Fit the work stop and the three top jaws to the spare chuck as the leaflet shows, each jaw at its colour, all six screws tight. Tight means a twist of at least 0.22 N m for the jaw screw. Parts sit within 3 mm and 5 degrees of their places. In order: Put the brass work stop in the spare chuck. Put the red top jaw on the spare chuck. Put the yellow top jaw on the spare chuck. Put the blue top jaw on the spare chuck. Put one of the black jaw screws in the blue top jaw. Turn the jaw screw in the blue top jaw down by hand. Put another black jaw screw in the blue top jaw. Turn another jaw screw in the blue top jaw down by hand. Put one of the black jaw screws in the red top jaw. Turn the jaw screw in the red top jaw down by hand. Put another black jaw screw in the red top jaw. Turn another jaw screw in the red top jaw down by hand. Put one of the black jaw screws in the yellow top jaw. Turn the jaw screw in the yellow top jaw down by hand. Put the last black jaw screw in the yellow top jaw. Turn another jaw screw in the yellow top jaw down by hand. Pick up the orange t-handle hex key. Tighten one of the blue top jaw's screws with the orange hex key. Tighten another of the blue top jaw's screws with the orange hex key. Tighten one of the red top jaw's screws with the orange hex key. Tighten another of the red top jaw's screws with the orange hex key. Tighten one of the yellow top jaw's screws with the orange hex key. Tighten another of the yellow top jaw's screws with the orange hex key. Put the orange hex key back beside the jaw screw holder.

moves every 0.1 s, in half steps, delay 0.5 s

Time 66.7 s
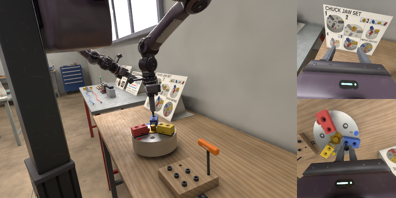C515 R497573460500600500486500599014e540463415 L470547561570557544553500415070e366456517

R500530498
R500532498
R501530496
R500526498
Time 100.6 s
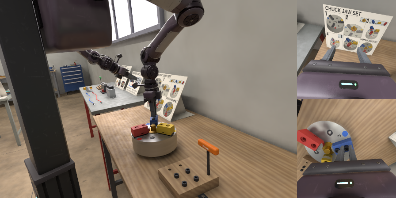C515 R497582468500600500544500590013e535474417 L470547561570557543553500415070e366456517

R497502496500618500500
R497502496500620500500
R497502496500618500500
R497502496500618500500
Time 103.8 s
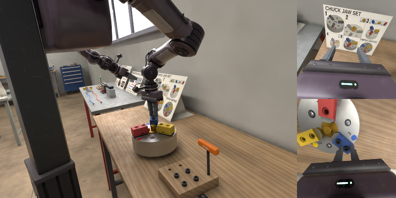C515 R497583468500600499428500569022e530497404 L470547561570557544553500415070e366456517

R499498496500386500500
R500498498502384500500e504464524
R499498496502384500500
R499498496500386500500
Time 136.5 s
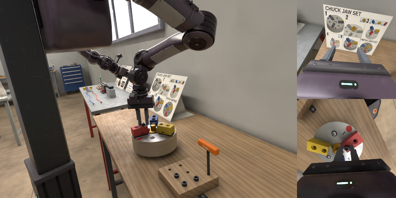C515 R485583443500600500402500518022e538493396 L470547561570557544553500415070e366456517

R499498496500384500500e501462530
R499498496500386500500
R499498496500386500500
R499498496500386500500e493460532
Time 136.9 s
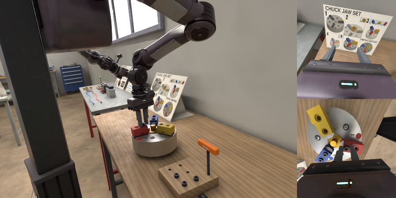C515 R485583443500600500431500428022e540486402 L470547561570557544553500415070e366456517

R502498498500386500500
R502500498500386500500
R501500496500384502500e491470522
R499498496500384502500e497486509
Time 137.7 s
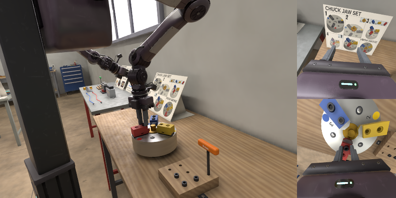C515 R485583443500600500576500435022e538469415 L470547561570557544553500415070e366456517

R500500498502386500500e498498502
R500498498500384500500e498498502
R500498498500392500486e498498502
R502500498500434500500
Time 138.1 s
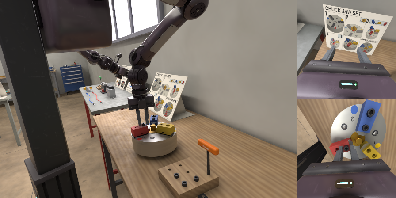C515 R485583443500600500596500528022e537467417 L470547561570557544553500415070e366456517

R500500498500478500500
hold
R500498498500500500500
hold
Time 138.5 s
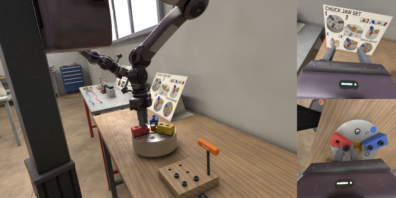C515 R485583443500600500541500591022e537467417 L470547561570557544553500415070e366456517

hold
hold
hold
hold
R502498498
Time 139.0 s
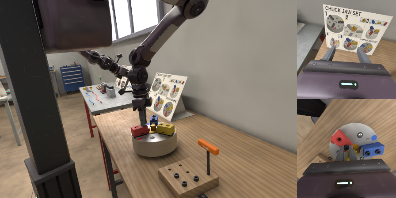C515 R485583443500600500522500597015e537466417 L470547561570557544553500415070e366456517

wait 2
R500498498500548500500
R500498498500598500500
R500498498500614500500
R500498498502614500500
R500498500502614500500
R502498500500614500500
R502498500500616500500
R502498500502616500500
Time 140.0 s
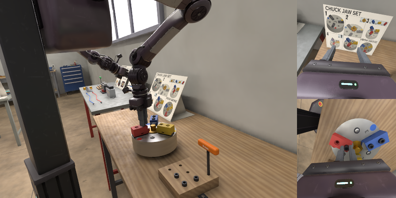C515 R485583443500600499564500577015e539470414 L470547561570557543553500415070e366456517

R502498500502616498500
R504498499500614498500
R504498499500614500500
R504498499502616498500
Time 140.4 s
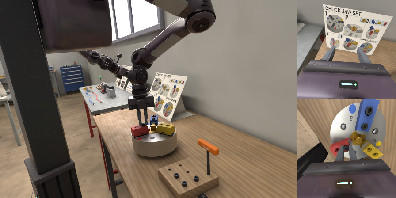C515 R485583443500600499600500501015e540479407 L470547561570557544553500415070e366456517

R506498499502616498500e493524481
R506498497500614498500e497506494
R506498497500614498500e498502500
R506498497500616498500e501498504
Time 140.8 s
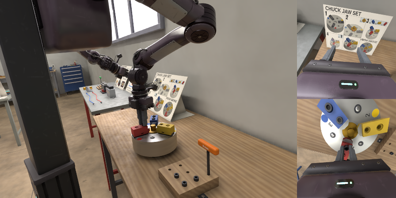C515 R484583443499600499565500424015e540487400 L470547561570557544553500415070e366456517

R505498495500616498500e501498506
R505498495500614498500e499500504
R505498495498614498500e499496506
R505498493498614500500e498500502
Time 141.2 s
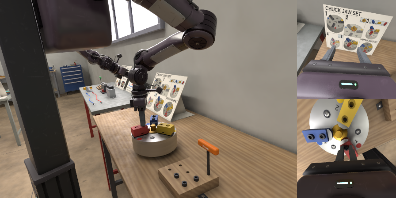C515 R484583443499600500483500401015e538492396 L470547561570557543553500415070e366456517

R505498493500614500500e501496504
R503498493500614498500
R503498493498614500500e490518489
R503498493498608500515
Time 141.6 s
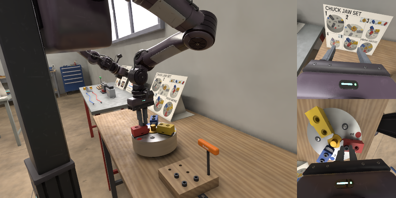C515 R485583444500600501414500450015e538493395 L470547561570557544553500415070e366456517

R501498494500566500507
R501498494500522500500
hold
hold
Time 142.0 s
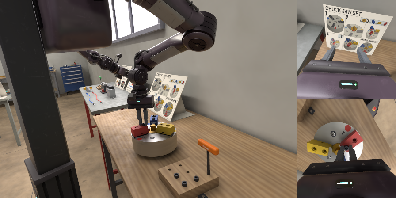C515 R485583444500600501406500534015e538494395 L470547561570557543553500415070e366456517

hold
hold
hold
R500498498500492500500
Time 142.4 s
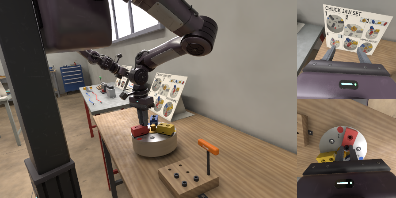C515 R485583444500600500427499569017e537497392 L470547561570557543553500415070e366456517

R499498496500452500500
R499498496500408500500
R499498496500388500500e511468529
R500498498500386500500
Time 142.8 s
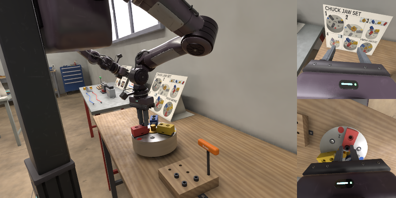C515 R485583443500600500427500568022e537497392 L470547561570557543553500415070e366456517

R500498498500386500500
R500500498500386500500e507468527
R500500498502384500500
R499498496500384500500
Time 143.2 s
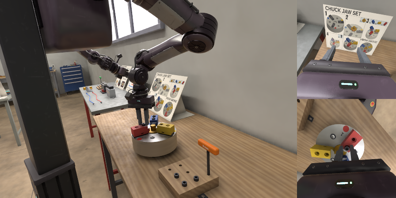C515 R485583443500600500408500538022e537495394 L470547561570557544553500415070e366456517

R499498496500386500500e503462530
R500498498500386500500
R500498498500386500500
R500498498500386500500e499460531
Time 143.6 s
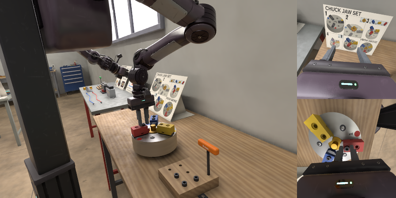C515 R485583443500600500417500445022e539488400 L470547561570557544553500415070e366456517

R499498496500386500500
R499498496500384500500
R502498498500384500500e487458534
R502498498500386500500e492468524
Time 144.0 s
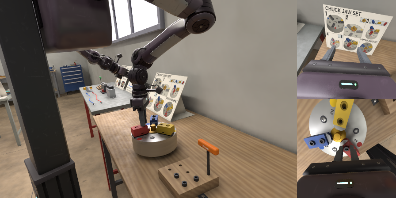C515 R485583443500600500489500401022e540480406 L470547561570557544553500415070e366456517

R500498498500386500500e494484513
R499500496500386502500e499492504
R499498496500384500500e502498500
R499498496500384500500e498498502
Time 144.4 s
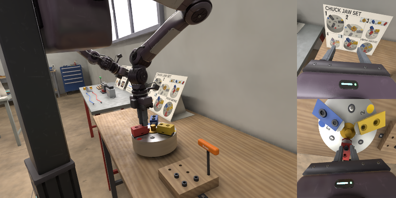C515 R485583443500600500561500421022e539472413 L470547561570557544553500415070e366456517

R500500498500386500500e498500502
R500500500500386500500e500502500
R500498498500386500500e502502498
R501498496500392500486e499492504
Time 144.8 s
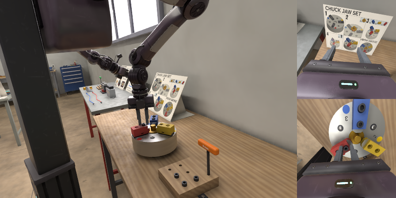C515 R485583443500600500600500506022e537467417 L470547561570557543553500415070e366456517

R501500496500432500500
hold
hold
hold
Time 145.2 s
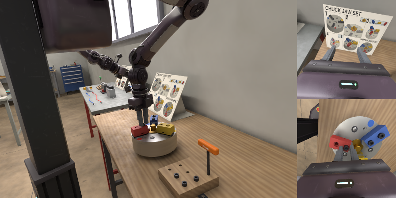C515 R485583443500600500559500580022e537467417 L470547561570557544553500415070e366456517

hold
hold
hold
R500498498500548500500
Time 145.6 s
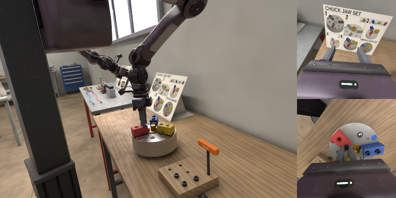C515 R485583443500600500523500597013e537466418 L470547561570557543553500415070e366456517

R498498498500596500500
R500498498502614502500
R500498498502614502500
R500498500500614500500
R500498500500616500500
R502498500502616500500
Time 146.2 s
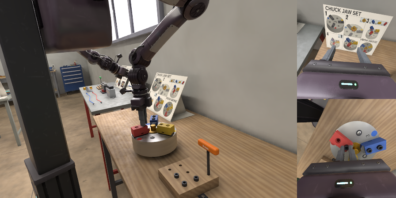C515 R485583443500600499546500589013e537467416 L470547561570557543553500415070e366456517

R502498502502614498500
R502498502500614498500e498530478
R504498501502616500500
R504498499502616500500
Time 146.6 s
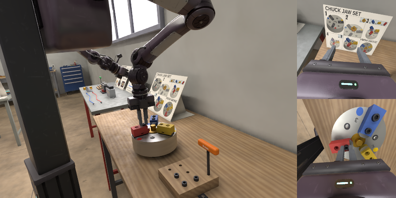C515 R485583443500600500594501533013e540476409 L470547561570557544553500415070e366456517

R506498499500614498500
R506498499500616498500
R506498499500616498500e494518487
R508498497500614498500e498504498
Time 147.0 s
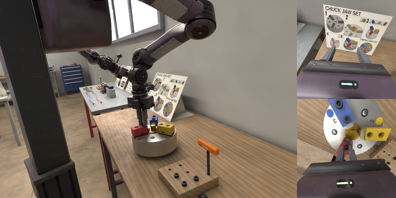C515 R484583443499600500580500440013e540485402 L470547561570557544553500415070e366456517

R508498497500614498500e501496504
R507498495500614498500e498500502
R507498495500616498500e501498506
R505498493498616498500e499500504
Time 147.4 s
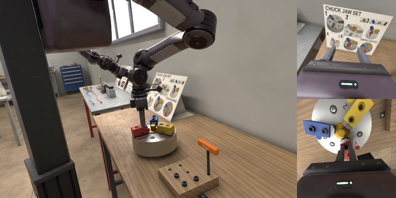C515 R484583443499600500515500401013e538492396 L470547561570557543553500415070e366456517

R505498493498614498500e499498504
R505498493500614500500e501496504
R503498493500614500500e501500504
R503498491498614500500
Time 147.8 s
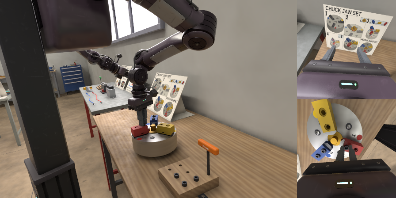C515 R484583444499600501427500432013e538493395 L470547561570557543553500415070e367456517

R503498491498606500514
R501498492498566500508
hold
R501498494500502500500
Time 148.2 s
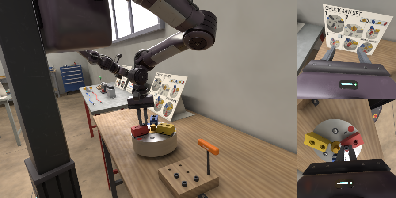C515 R485583444500600501401500513013e538493395 L470547561570557543553500415070e366456517

Re501492508
hold
hold
hold
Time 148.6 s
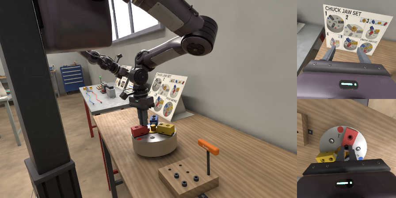C515 R485583444500600500427499568013e537497392 L470547561570557544553500415070e366456517

R498498498500492500500
R499498496500452500500
R499500496500408500500
R500500498500390500500e508470527
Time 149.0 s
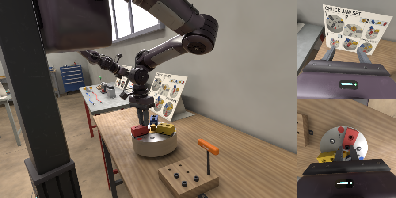C515 R485583443500600500427500568021e537496393 L470547561570557544553500415070e366456517

R500498498500386500500
R500498498500384500500
R499498496500384500500e507466527
R499498496500386500500
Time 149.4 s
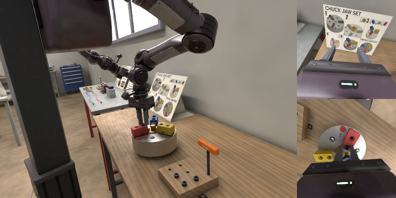C515 R485583443500600500412500548021e537495394 L470547561570557543553500415070e366456517

R502498498500386500500
R502498498500386500500e503462530
R500498498502386500500
R500498498502386500500
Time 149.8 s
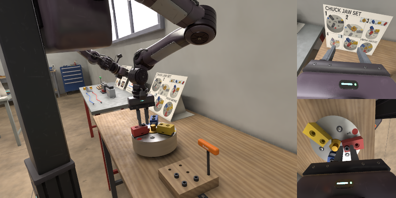C515 R485583443500600500403500474021e539489399 L470547561570557544553500415070e366456517

R499498496500384500500e495460533
R499498496500384500500
R500498498500386500500
R500500498500386500500e484458537
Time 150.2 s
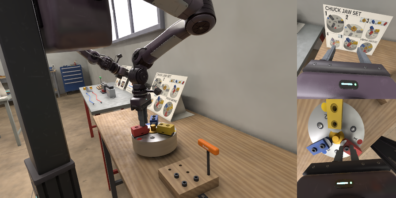C515 R485583443500600500468500405021e540481405 L470547561570557544553500415070e366456517

R500500498500386500500e490472524
R500498498500386500500e498498502
R499498496500386500500e502502498
R501498496500384500500e499494504
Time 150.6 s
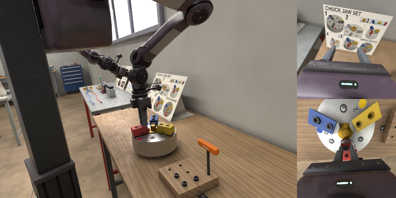C515 R485583443500600500552500414021e539473412 L470547561570557544553500415070e366456517

R500498498500384500500e500496502
R500498498500386500500e500500500
R500500498500386500500e500500500
R500500498500384500500e500496502
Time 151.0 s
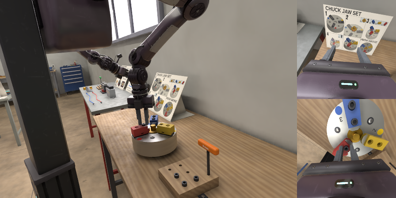C515 R485583443500600500597500474021e537468416 L470547561570557544553500415070e366456517

R499498496500392500487e502502498
R499498496500434500500
R499500496500478500500e503506495
hold
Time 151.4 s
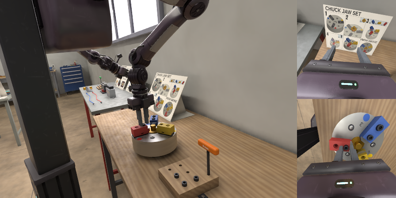C515 R485583443500600500575500566021e537467417 L470547561570557544553500415070e366456517

hold
hold
hold
hold
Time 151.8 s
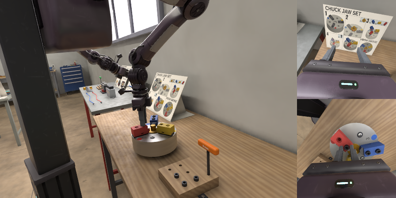C515 R485583443500600500523500597015e537467417 L470547561570557543553500415070e366456517

R500500498500548500500
R500500498500596502500
R500500498500614502500
R500500498500616500500
R502500498500616500500
R502500500500616500500
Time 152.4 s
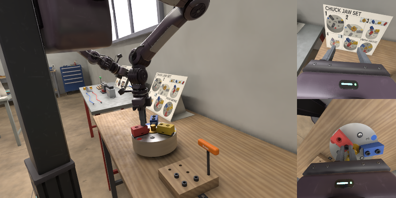C515 R485583443500600500527500596013e538468416 L470547561570557544553500415070e366456517

R502500500500614500500
R502500500502614498500
R502500500502616498500e496530478
R504500499500616500500
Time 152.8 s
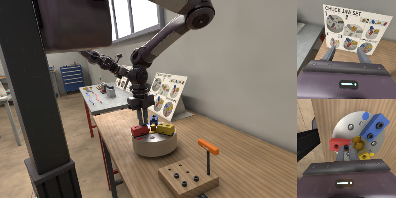C515 R485583443500600500585500552013e540476409 L470547561570557543553500415070e366456517

R504500499500614500500
R504500499500614498500
R506500497500614498500e491524483
R506500497500616498500e497508494
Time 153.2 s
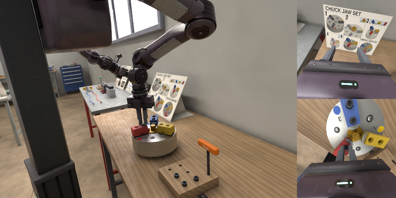C515 R485583443500600500591500458013e540485402 L470547561570557544553500415070e366456517

R506500497500616498500e498500502
R506500497500614498500e498500502
R505500495500614498500e499498506
R505500495500614498500e498502502
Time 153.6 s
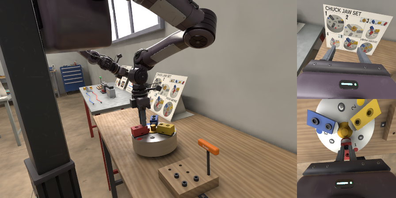C515 R484583443499600500527500404013e539491397 L470547561570557544553500415070e366456517

R505500495498616498500e499498504
R505500495498616500500e499498504
R503500493500614500500e499498504
R503500493500614498500
